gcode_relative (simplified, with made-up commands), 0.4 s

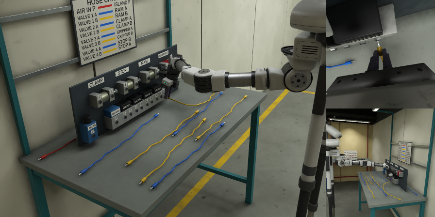R 931 -106 64, 29 0 -96, -1 -100 0, 12. Base. Camera -54 1337 769, 53 -75 -41, -83 -56 -4

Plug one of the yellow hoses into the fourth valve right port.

G91 G1 X3.3 Y0.0 Z0.0 A0.0 B0.0 C0.0 S0.0
M100 (base) -0.3 0.0 0.0
